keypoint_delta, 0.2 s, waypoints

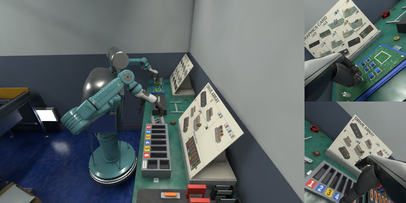R -25 460 655, 0 100 0, 98 0 -19, 96, tips 15 -12 123, 21 106 124, 4 106 125. L 10 629 1469, 4 100 -4, -100 4 3, 1, tips 16 -38 125, 25 -52 126, 6 -56 125. Base. Camera 701, -1 52 86, 100 3 0

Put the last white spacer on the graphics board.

R500500500t500500500i500500500 L500518500504500500496500500t500495499i499502499m501503499
